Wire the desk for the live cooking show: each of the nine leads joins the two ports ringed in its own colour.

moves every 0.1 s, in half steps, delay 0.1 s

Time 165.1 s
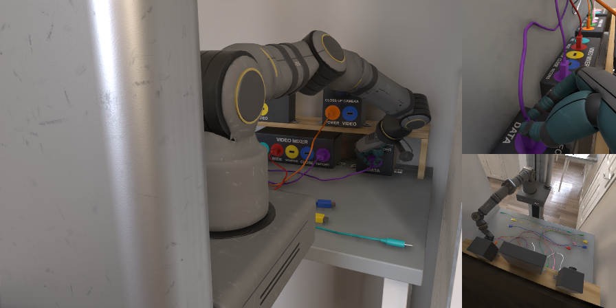C516 R590580496536576554413507549001t513529605i513548606m506538553e535511422

Rt500508498i501491497m500500501
Rt500509497
Ri502490497
R499496498t500506498i501494498m500500501
R497494495t500499499i500502499m500499503
R498494493t499495500i499507499m500498506
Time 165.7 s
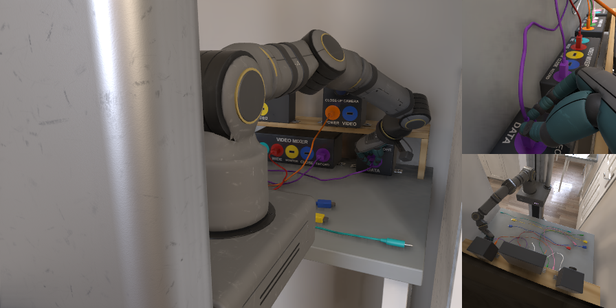C516 R590580496536576554413507549001t513529605i514548606m506538554e535511422

R496490491t499494500i499508500m500499504
R489470478
R479440463500502500500i500503500m499500502
R473410455500510500500t500499500
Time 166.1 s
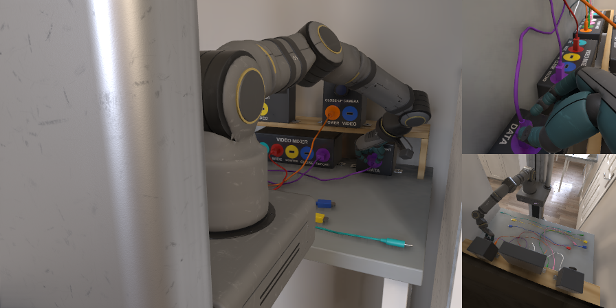C516 R589577493536576554413507549010t512524604i513555606m506536559e534508423

R470390458500520500500
R470376467502532501500m500500502
R471372471502540499500
R466386472502546499500e407390468
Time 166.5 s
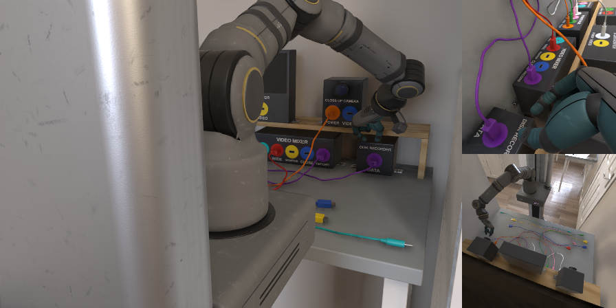C516 R584556486545575548422507562010t512523604i513555605m505536562e521483421

R461408470500548500500
R452440466502548501500
R442468461502548501500
R433496456502550499500
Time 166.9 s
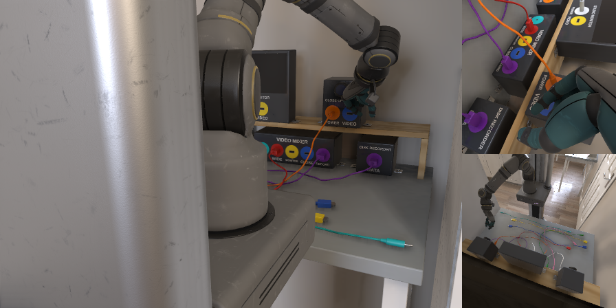C516 R578544481555575537439506579010t512523604i513556605m505536562e509471416

R428512453501550498500
R427520450500550500500
R427524450500550500500
R425528450500550500500e426482467
